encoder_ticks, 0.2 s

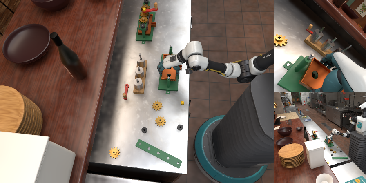R joints 12 8 110 3 -83 8, 494 -278 65, 3 -1 -100, 99 -11 3, 74, tips 16 3 125, 21 92 125, 4 92 125, -13 92 122, -28 89 109. Torso joints 410. Base. Camera 564 333 1078, 10 -44 -89, -99 0 -11
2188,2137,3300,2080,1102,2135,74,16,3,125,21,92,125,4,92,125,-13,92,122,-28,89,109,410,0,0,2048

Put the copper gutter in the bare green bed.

2185,2136,3305,2080,1097,2134,59,16,41,120,21,72,125,4,82,124,-12,87,122,-28,90,109,410,0,0,2048
